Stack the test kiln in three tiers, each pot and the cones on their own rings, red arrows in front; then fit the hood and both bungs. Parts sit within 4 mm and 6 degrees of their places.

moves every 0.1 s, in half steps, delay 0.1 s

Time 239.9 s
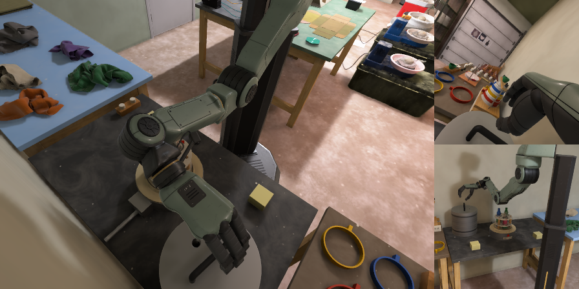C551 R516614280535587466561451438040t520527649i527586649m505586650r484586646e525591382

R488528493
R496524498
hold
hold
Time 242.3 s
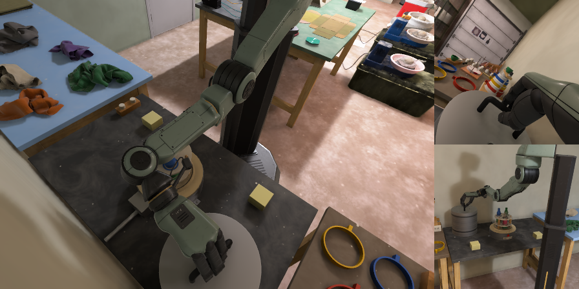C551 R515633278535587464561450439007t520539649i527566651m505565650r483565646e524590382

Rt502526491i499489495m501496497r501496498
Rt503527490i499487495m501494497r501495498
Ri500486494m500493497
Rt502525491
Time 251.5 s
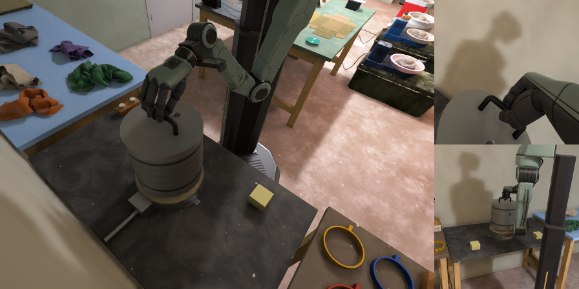C551 R475609363473587458453450427004t519542649i526566650m506565650r483564645e555634440

R501492503
hold
hold
R501498498
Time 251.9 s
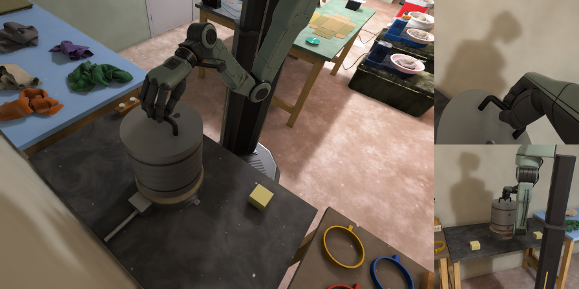C551 R475609363473587458453450427004t519542649i526566650m506565650r483564645e555634440

R500504496
R502508496
R504508497
R505506498
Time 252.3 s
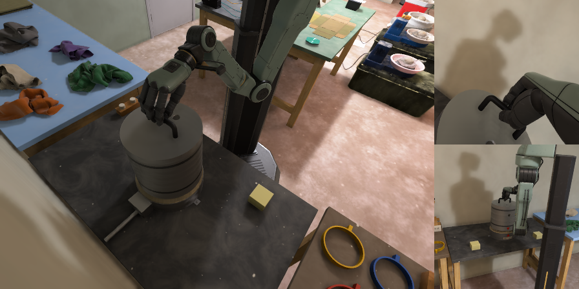C551 R474611362474587458453450427004t519542649i526566650m506565650r483564645e556635440

R504506500
R504506502
R504504502
R504502502
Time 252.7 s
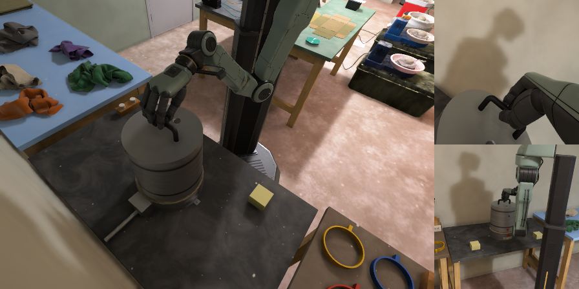C551 R475614362473587458453450427004t519543649i526566650m506565650r483564645e558635441

R501502503
R501502503
hold
hold
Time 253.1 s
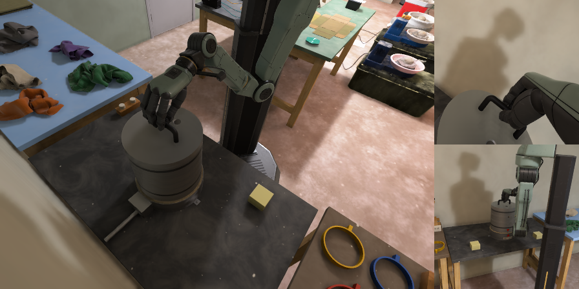C551 R475615362473587458454450427003t519543648i526566650m506565650r483564645e559635441

R502494501
R502488501
R500482500
R500478500
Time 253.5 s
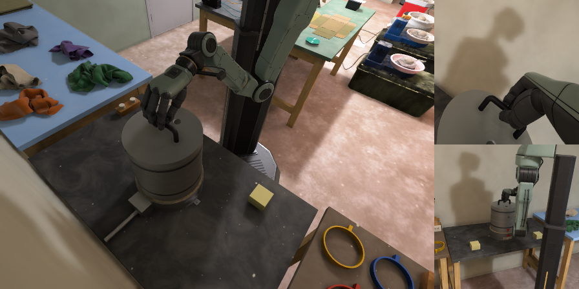C551 R475614362474587458453451427004t519543648i526566650m506565650r483564645e558635441

hold
R503490504500498500500
R503496504500496500500
R501500503
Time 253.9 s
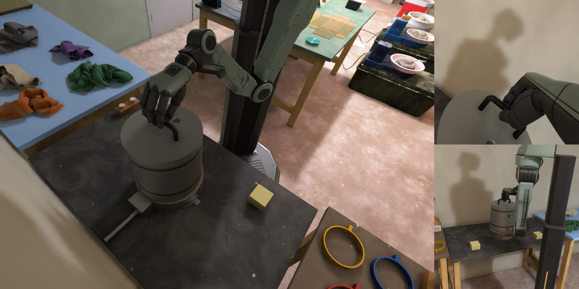C551 R475613362474587457454450426004t519543648i526566650m506565650r483564645e557635440

R501502503
R502502501
R502502501
R504502502
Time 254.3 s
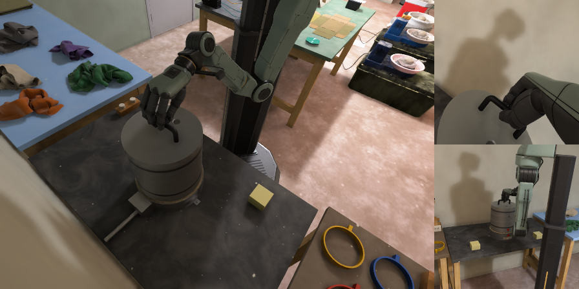C551 R475615362474587457455450426003t519543648i526566650m506565650r483564645e558635441

hold
R501500503
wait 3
R500504500t500513496i500493497m500498499r501498499
Rt500499500i500499500m500499500r500499500
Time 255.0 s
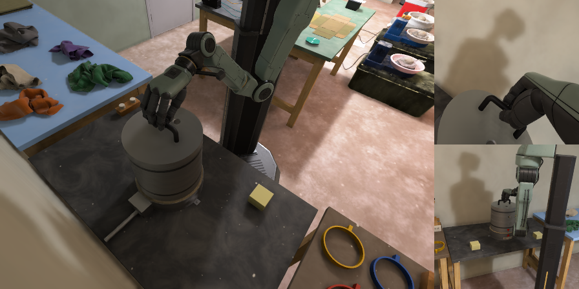C551 R475615362474587457455450426003t519543648i526566650m506565650r483565645e558635441

R500500500i500501500m500501500r500501500
Rt500499500
R500498500i500501500m500501500r500501500
R500496500t500499500i500501500m500502500r500502500
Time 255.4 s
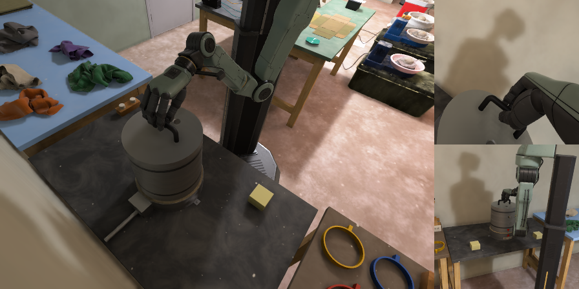C551 R475615362474587458455450426007t519541649i526568650m506566650r483566645e558635441

R500496500t500495500i500505500m500505500r500505500
R502496501t500492500i500509500m500510500r500509500
R502496501t500489500i500511500m500512500r501510500
R501496503t500490500i501511500m500512500r501510500
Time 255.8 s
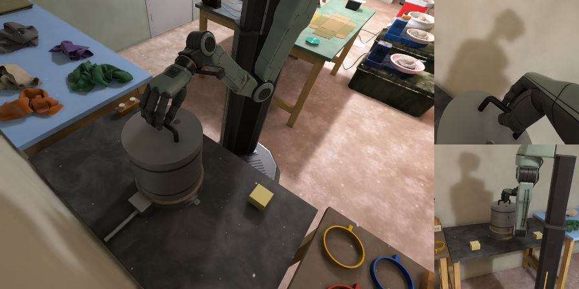C551 R475614362474587457455450426025t519533649i526577650m506576650r484575645e558635441

R503490504i501508500m500509500r500511500
R505486507t500498500
R506484510
R507482508r500501500
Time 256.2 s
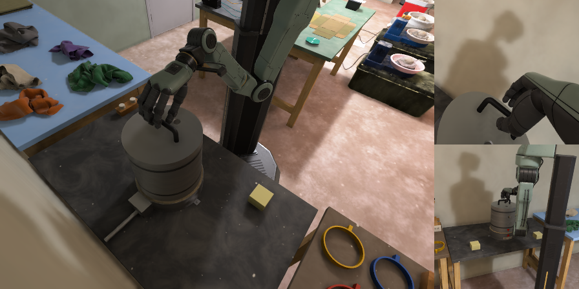C551 R476611364474587457455450426039t519527649i527585650m506585650r484585645e557635441

R505484507
R503486506
hold
hold
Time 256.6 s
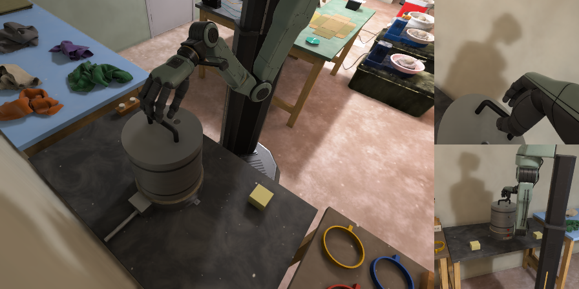C551 R477608365474587457455450426039t519527649i527585650m506585650r484586645e556635440

hold
hold
hold
R498500499
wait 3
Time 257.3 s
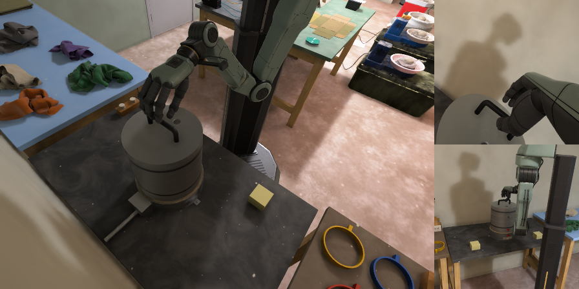C551 R476609365474587457455450426039t519527649i527585650m506585650r484586645e555635440

R500486500
R500470500
R500454500
R500448500
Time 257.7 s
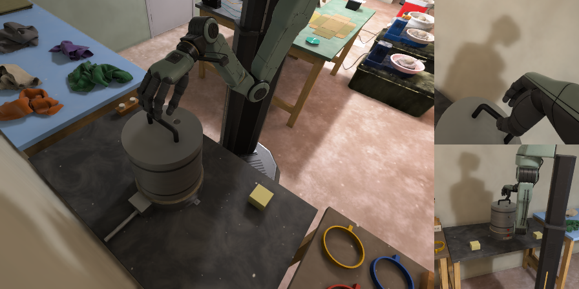C551 R476602365474587457455450426039t519527649i527585650m506585650r484586645e551633438

R500466500
R500492500
hold
hold
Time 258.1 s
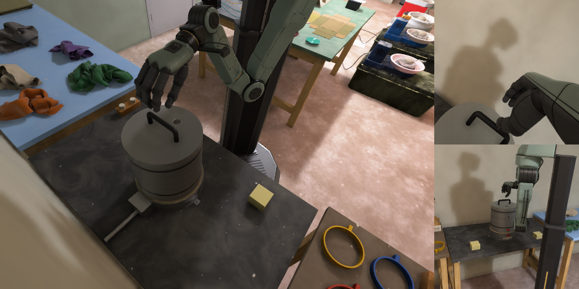C551 R476598365474587457455450426039t519527649i527585650m506585650r484586645e547632436

hold
B498500499
B492500495
B483500490
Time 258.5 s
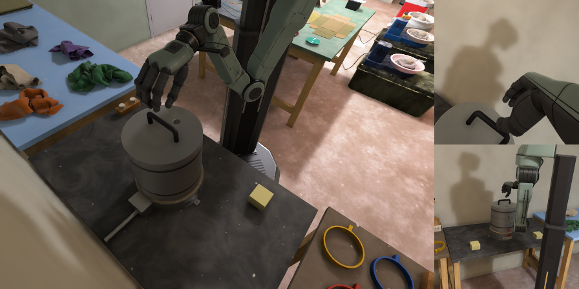C551 R476599366474587458454450426039t519527649i527585650m506585650r484586645e547632438

B474500484
B467501479
B460501475
B454501474
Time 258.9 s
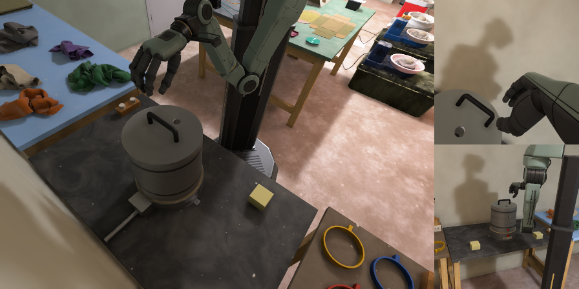C551 R466599386471587459450450429039t519527649i527585650m506585650r484586645e542632453

B448501470
R500498504 B444502466
B442502465
B441502466
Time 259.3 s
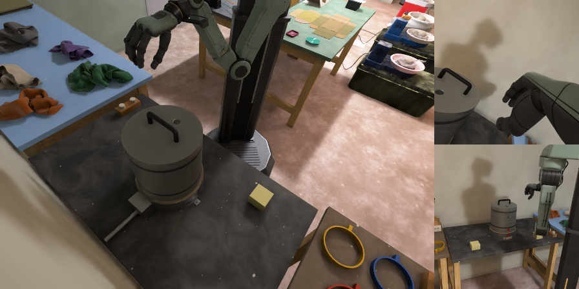C551 R454598422467587462443450435039t519527649i527585650m506585650r484586645e536632481

B440502466
B441502466
B444502467
B448502469
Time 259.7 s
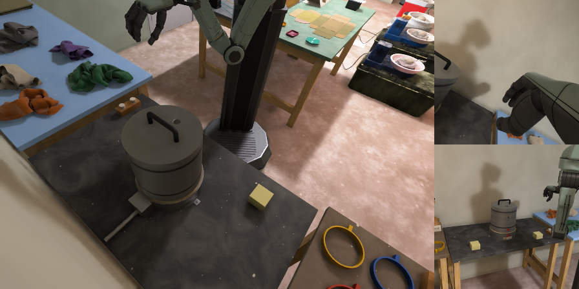C551 R445598461464587466436450441039t519527649i527585650m506585650r484586645e533632510

B453501473
B459501477
B466501479
B474501484
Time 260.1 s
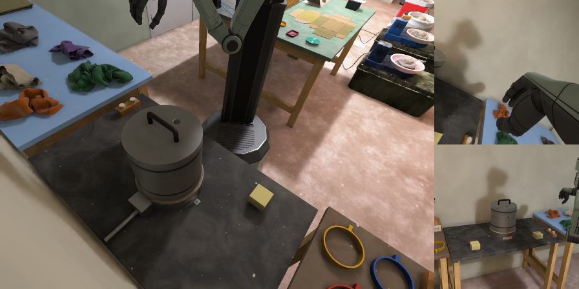C551 R441598490461587469432450447039t519527649i527585650m506585650r484586645e532632532

R501502496 B482501490
R501502494 B491500495
hold
hold
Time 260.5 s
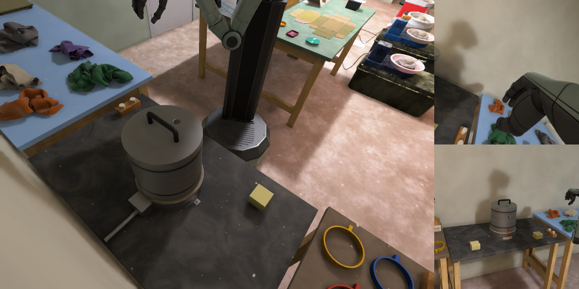C551 R440598497460587470431450448039t519527649i527585650m506585650r484586645e533632537

hold
hold
hold
hold
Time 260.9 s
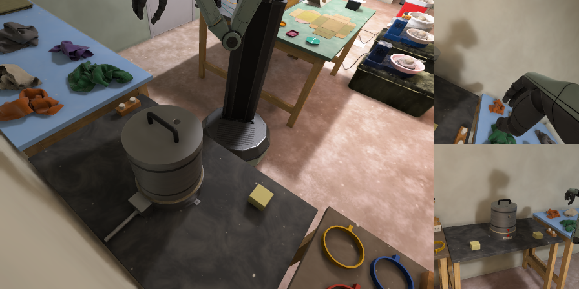C551 R440598497460587470431450448039t519527649i527585650m506585650r484586645e533632537

hold
R498488498t500499500i500501500m500501500r500501500
R497478496t500496500i500504500m500504500r500504500
R489490491502498496500
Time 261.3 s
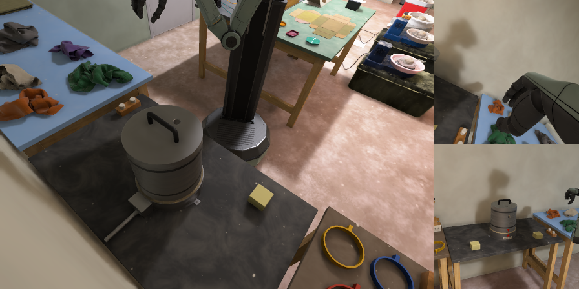C551 R440596496460587470431450448041t519526649i527586650m506586650r484587645e530631537

R480512481507496493500
R469538470509494491500
R462560465509494491500
R456574461511492489500
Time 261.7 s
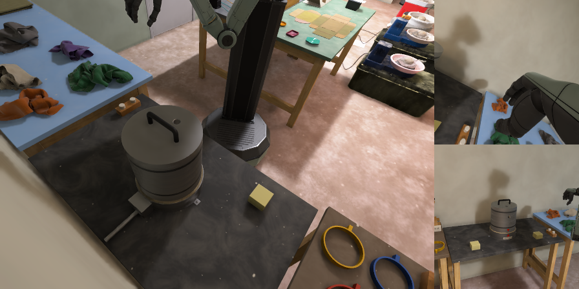C551 R434604490468591474430458442046t519524649i527589650m506589650r484589645e526629534

R455580456511492489500
R453584454511492489500
R451586454512492487500
R451584454514492488500
